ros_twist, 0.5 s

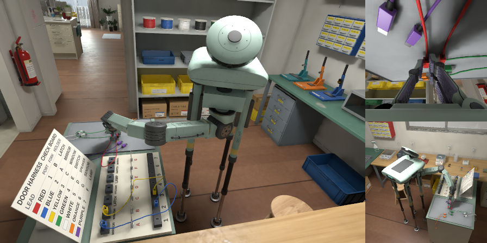R 129 -613 40, -53 -12 -84, 21 -98 1, 13. Base. Camera 1156 -108 861, -84 -8 -54, -13 99 7

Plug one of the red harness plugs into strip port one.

twist: {linear: {x: -0.004, y: 0.010, z: 0.174}, angular: {x: -0.18, y: -0.37, z: -0.80}}
gripper: {position: 0.000}
cmd_vel: {linear: {x: 0.000, y: 0.000}, angular: {z: 0.000}}
